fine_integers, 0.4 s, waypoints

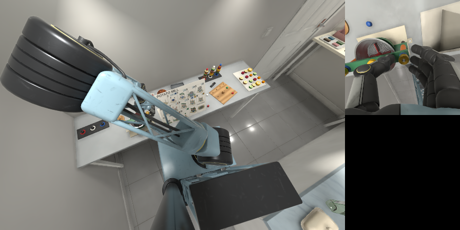R 466 292 181, 0 0 -100, -10 -100 0, 37, tips 0 -31 176, 30 29 178, 0 30 178, -30 29 178. Base. Camera 2 190 983, 44 -10 -89, -22 -97 0
46631,29166,18111,31340,-1527,58,3750,0,-3117,17603,3034,2884,17781,0,2963,17827,-3034,2914,17809,0,0,0

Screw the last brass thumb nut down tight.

46422,29015,18140,29331,11128,-8,3722,0,-3133,17598,3034,2902,17770,0,2917,17834,-3034,2933,17803,2,2,3
